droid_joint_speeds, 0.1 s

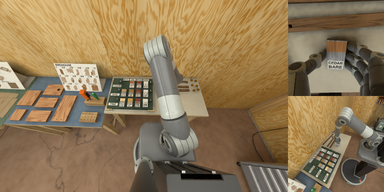R joints -23 53 -39 119 56 39 21, 499 -85 26, 0 0 -100, -10 -99 0, 53, tips 0 -39 176, 30 38 178, 0 37 178, -30 38 178. Torso joints 866. Base. Camera 7 157 879, 50 1 -87, 1 -100 0

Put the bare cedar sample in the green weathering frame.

[0.00, 0.00, 0.00, 0.00, 0.00, 0.00, 0.00, 0.69, 0.000, 0.054, -0.001, 0.000, -0.035, -0.002, 0.000, -0.046, -0.002, 0.000, -0.052, -0.004, 0.000, 0.000, 0.000, 0.00]
